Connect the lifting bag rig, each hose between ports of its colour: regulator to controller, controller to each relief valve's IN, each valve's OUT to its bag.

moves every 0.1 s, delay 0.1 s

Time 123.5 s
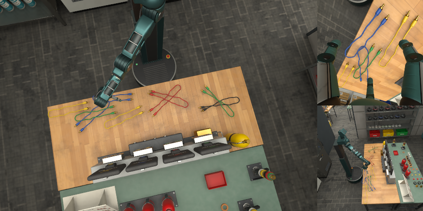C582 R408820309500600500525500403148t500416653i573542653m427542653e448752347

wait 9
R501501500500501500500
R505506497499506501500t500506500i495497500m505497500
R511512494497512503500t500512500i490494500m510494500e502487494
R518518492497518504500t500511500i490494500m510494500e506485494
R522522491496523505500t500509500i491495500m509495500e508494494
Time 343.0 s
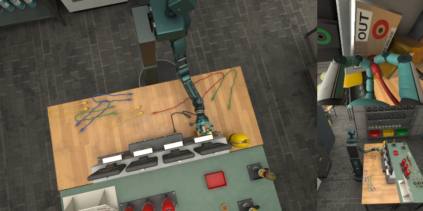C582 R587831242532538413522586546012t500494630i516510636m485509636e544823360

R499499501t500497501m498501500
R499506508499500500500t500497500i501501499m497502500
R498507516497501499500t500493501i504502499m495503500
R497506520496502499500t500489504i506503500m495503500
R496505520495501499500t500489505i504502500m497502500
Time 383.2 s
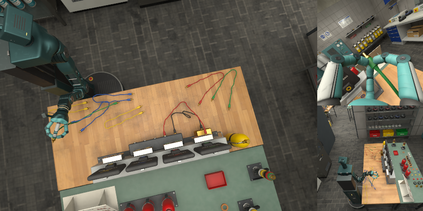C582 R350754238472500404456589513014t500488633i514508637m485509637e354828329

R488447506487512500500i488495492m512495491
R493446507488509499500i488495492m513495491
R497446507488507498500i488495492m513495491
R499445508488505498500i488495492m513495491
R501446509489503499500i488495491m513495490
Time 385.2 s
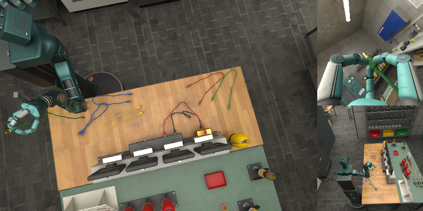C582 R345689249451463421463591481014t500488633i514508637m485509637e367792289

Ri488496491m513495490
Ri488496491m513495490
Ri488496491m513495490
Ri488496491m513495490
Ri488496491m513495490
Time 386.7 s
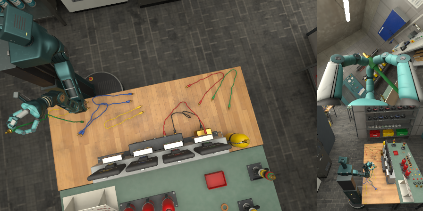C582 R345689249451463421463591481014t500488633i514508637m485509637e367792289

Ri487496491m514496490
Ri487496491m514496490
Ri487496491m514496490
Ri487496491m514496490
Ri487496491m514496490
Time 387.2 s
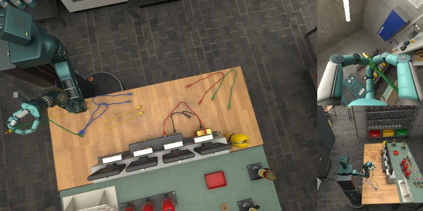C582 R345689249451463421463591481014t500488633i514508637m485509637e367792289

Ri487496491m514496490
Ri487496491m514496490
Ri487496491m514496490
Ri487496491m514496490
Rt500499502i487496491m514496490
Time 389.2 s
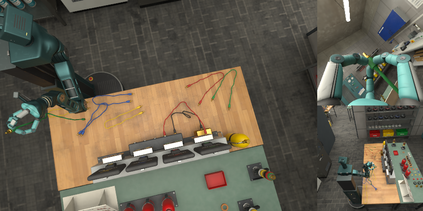C582 R345689249451463421463591481015t500487634i514508637m485509637e367792289

Ri487497492m514496491
Ri487497492m514496491
Ri487497492m514496491
Ri487496492m514496491
Ri487496492m513496491
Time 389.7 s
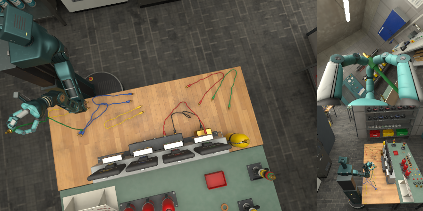C582 R345689249451463421463591481015t500487634i514508637m485509637e367792289

Ri487496492m513496491
Ri487496491m513496491
Ri487497492m513496491
Ri487497492m513496491
Ri487497492m513496491
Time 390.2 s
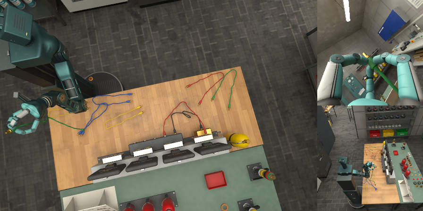C582 R345689249451463421463591481015t500487634i514508637m485509637e367792289

Ri487497492m513496491
Ri487497492m513496491
Ri487497492m513496491
Ri487497492m513496491
Rt500501499i487497491m513496491
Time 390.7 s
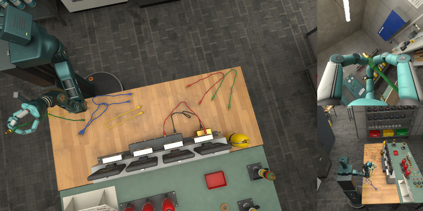C582 R345689249451463421463591481015t500487634i514508637m485509637e367792289

Ri487497491m513496491
Ri487497492m513496491
Ri488497492m513496491
Ri488497492m513496491
Ri487497492m513496491
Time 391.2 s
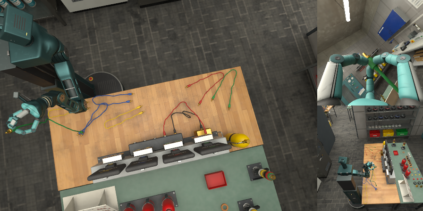C582 R345689249451463421463591481015t500487634i514508636m485509636e367792289

Ri487497492m513496491
Ri487497492m513496491
Ri487497492m513496491
Ri487497492m513496491
Ri487497492m513496491
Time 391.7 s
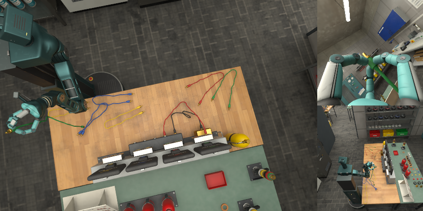C582 R345689249451463421463591481015t500487634i514508636m485509636e367792289

Ri488497492m513496491
Ri488497492m513496491
Ri487497492m513496491
Ri487497492m513496491
Ri487497492m513496491
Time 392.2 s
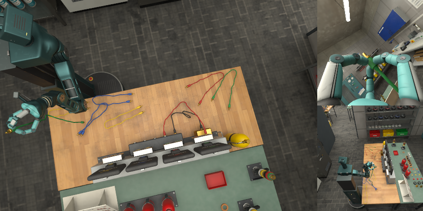C582 R345689249451463421463591481015t500487634i514508636m485509636e367792289

Ri488497492m513496491
Ri488497492m513496491
Ri487497492m513496491
Ri487497492m513496491
Ri487497492m513496491
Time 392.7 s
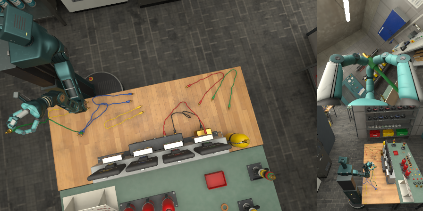C582 R345689249451463421463591481015t500487634i514508636m485509636e367792289

Ri487497492m513496491
Ri487497492m513496491
Ri488497492m513496491
Ri488497492m513496491
Ri487497492m513496491
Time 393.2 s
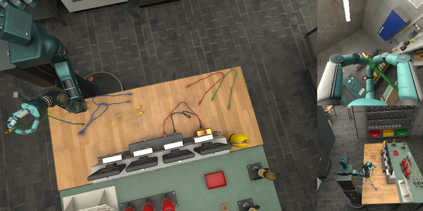C582 R345689249451463421463591481015t500487634i514508636m485509636e367792289

Ri487497492m513496491
Ri487497492m513496491
Ri488497492m513496491
Ri488497492m513496491
Ri487497492m513496491
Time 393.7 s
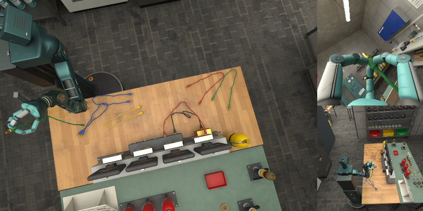C582 R345689249451463421463591481015t500487634i514508636m485509636e367792289

Ri487497492m513496491
Ri487497492m513496491
Ri487497492m513496491
Ri487497492m513496491
Ri488497492m513496491
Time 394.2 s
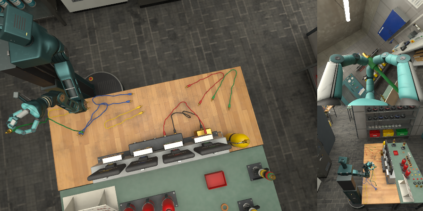C582 R345689249451463421463591481015t500487634i514508636m485509636e367792289

Ri488497492m513496491
Ri487497492m513496491
Ri487497492m513496491
Ri487497492m513496491
Ri488497492m513496491
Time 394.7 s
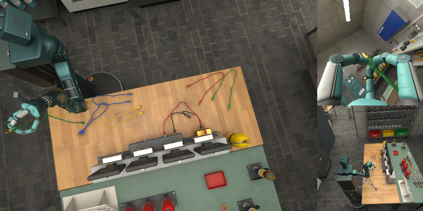C582 R345689249451463421463591481015t500487634i514508636m485509636e367792289

Ri488497492m513496491
Ri487497492m513496491
Ri487497492m513496491
Ri487497492m513496491
Ri488497492m513496491
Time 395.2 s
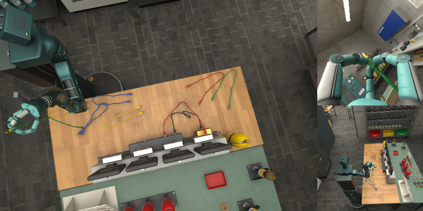C582 R345689249451463421463591481015t500487634i514508636m485509636e367792289

Ri488497492m513496491
Ri487497492m513496491
Ri487497492m513496491
Ri487497492m513496491
Ri487497492m513496491
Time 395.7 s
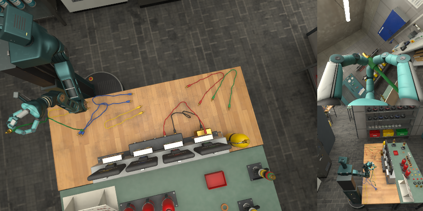C582 R345689249451463421463591481015t500487634i514508636m485509636e367792289

Ri488497492m513496491
Ri488497492m513496491
Ri487497492m513496491
Ri487497492m513496491
Ri487497492m513496491
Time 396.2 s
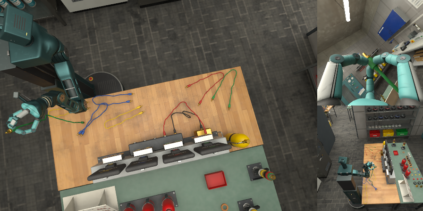C582 R345689249451463421463591481015t500487634i514508636m485509636e367792289

Ri488497492m513496491
Ri488497492m513496491
Ri487497492m513496491
Ri487497492m513496491
Ri487497492m513496491
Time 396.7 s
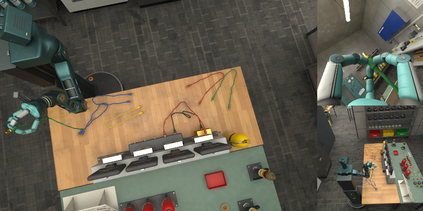C582 R345689249451463421463591481015t500487634i514508636m485509636e367792289

Ri487497492m513496491
Ri488497492m513496491
Ri488497492m513496491
Ri487497492m513496491
Ri487497492m513496491
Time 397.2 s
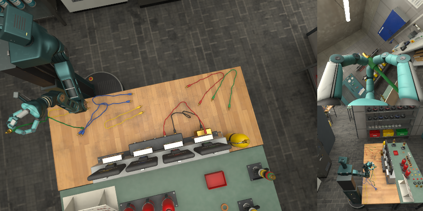C582 R345689249451463421463591481015t500487634i514508636m485509636e367792289

Ri487497492m513496491
Ri488497492m513496491
Ri488497492m513496491
Ri487497492m513496491
Ri487497492m513496491
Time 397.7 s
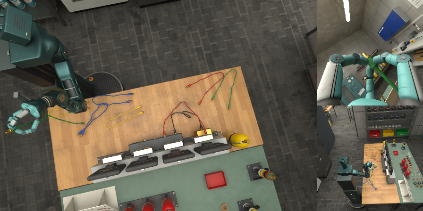C582 R345689249451463421463591481015t500487634i514508636m485509636e367792289

Ri487497492m513496491
Ri488497492m513496491
Ri488498492m513496491
Ri487497492m513496491
Ri487497492m513496491
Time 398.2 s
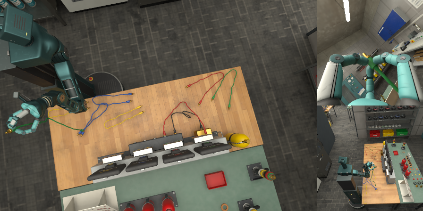C582 R345689249451463421463591481015t500487634i514508636m485509636e367792289

Ri487497492m513496491
Ri488498493m513496492
Ri488498493m513496492
Ri487497492m513496491
Ri487497492m513496491
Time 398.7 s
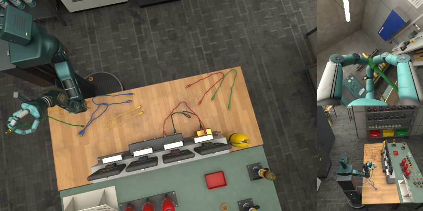C582 R345689249451463421463591481015t500487634i514508636m485509636e367792289

Ri487497492m513496491
Ri488498493m513496492
Ri488498493m513496492
Ri487497492m513496491
Ri487497492m513496491
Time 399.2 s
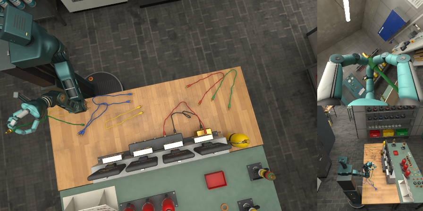C582 R345689249451463421463591481015t500487634i514508636m485509636e367792289

Ri487497492m513496491
Ri488498493m513496492
Ri488498493m513496492
Ri487497492m513496491
Ri487497492m513496491
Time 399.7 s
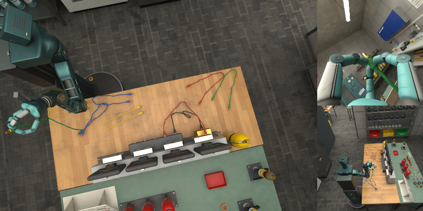C582 R345689249451463421463591481015t500487634i514508636m485509636e367792289

Ri487497492m513496491
Ri488498493m513496492
Ri488498493m513496492
Ri487498492m513496491
Ri487497492m513496491
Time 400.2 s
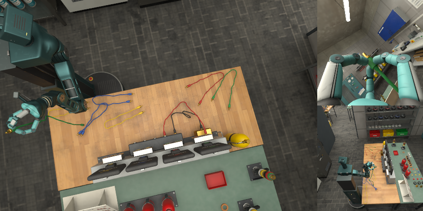C582 R345689249451463421463591481015t500487634i514508636m485509636e367792289

Ri487497492m513496491
Ri488498493m513496492
Ri488498493m513496492
Ri487498492m513496491
Ri487497492m513496491
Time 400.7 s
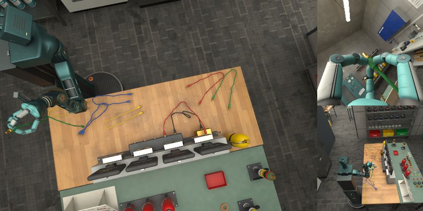C582 R345689249451463421463591481015t500487634i514508636m485509636e367792289

Ri487498492m513496491
Ri487498493m513496492
Ri487498493m513496492
Ri487498492m513496491
Ri487497492m513496491
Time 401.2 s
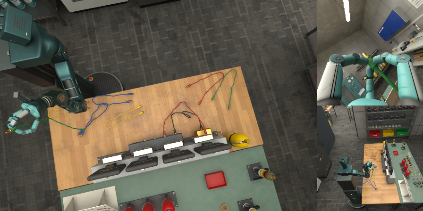C582 R345689249451463421463591481015t500487634i514508637m485509637e367792289

Ri487497492m513496491
Ri487497492m513497491
Ri487497492m513497491
Ri487497492m513497491
Ri487498492m513497491
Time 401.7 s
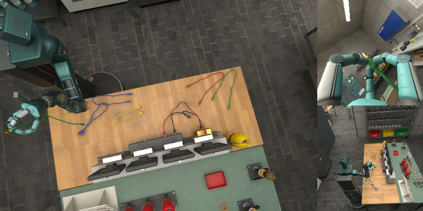C582 R345689249451463421463591481015t500487634i514508637m485509636e367792289

Ri487498492m513497491
Ri487497492m513497491
Ri487497492m513497491
Ri487498492m513497491
Ri487498492m513497491
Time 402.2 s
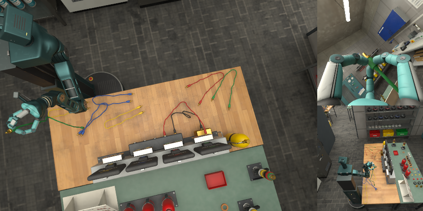C582 R345689249451463421463591481015t500487634i514508637m485509636e367792289

Ri487498492m513497491
Ri487498492m513497491
Ri487498492m513497491
Ri487498492m513497491
Ri487498492m513497491
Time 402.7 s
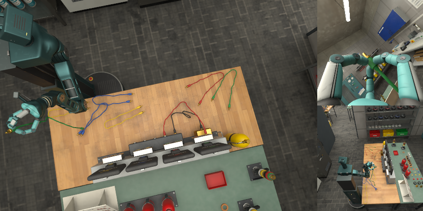C582 R345689249451463421463591481015t500487634i514508636m485509636e367792289

Ri487498492m513497491
Ri487498492m513497491
Ri487498492m513497491
Ri487498492m513497491
Ri487498492m513497491
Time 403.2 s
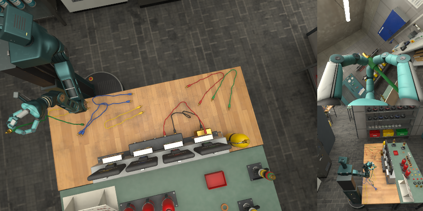C582 R345689249451463421463591481015t500487634i514508636m485509636e367792289

Ri487498492m513497491
Ri487498492m513497491
Ri487498492m513497491
Ri487498492m513497491
Ri487498492m513497491
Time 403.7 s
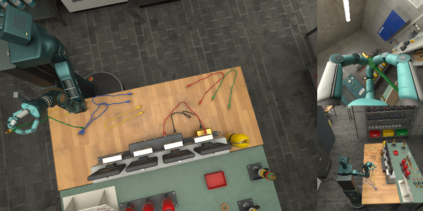C582 R345689249451463421463591481015t500487634i514508636m485509636e367792289

Ri487498492m513497491
Ri487498492m513497491 B502500500
Ri487498492m513497491 B508500500
Ri487498492m513497491 B519500500
Ri487498492m513497491 B531500500
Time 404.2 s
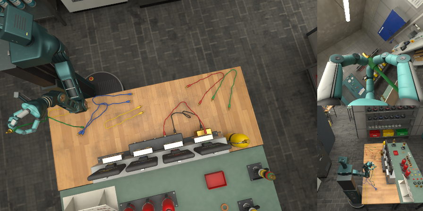C582 R346689249451464421463591481015t500487634i514508636m485509636e369792289

Ri487498492m513497491 B542500500
Ri487498492m513497491 B550500500
Ri487498492m513497491 B557500500
Ri487498492m513497491 B561500500
Ri487498492m513497491 B565500500
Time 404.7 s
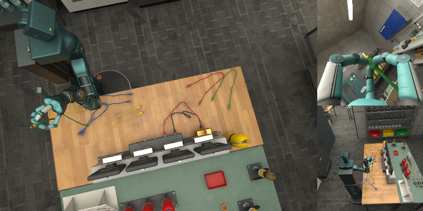C582 R372689255451463421463591481015t500487634i514508636m485509636e391792294

Ri487498492m513497491 B565500500
Ri487498492m513497491 B564500501
Ri487498492m513497491 B560500501
Ri487498492m513497491 B555500500
Ri487498492m513497491 B547500500
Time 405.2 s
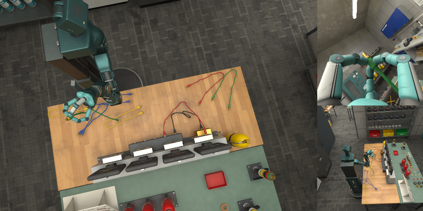C582 R407689262451463421463591481015t500487634i514508636m485509636e426792301

Ri487498493m513497492 B537500500
Ri487498493m513497492 B527500500
Rt500502499i487498492m513497491 B516500500
Ri487498492m513497491
Ri487498492m513497491
